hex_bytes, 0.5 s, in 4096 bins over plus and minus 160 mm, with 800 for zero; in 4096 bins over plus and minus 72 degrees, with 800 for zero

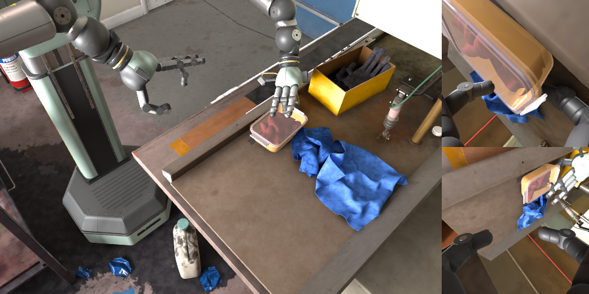R -109 585 621, 70 71 -2, 59 -56 58, 53, tips 0 -36 132, 23 103 129, 0 35 134, -23 103 129. L 204 753 706, 3 65 -76, 43 67 60, 48, tips 0 34 130, 23 -102 130, 0 -32 132, -23 -102 130. Camera 789, 0 78 62, 100 0 0

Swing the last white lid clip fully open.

8008008008008008009428008008008008008008008008008008008007F97F47E28377F87EEAD080083E81980080080080084B7F4800800800
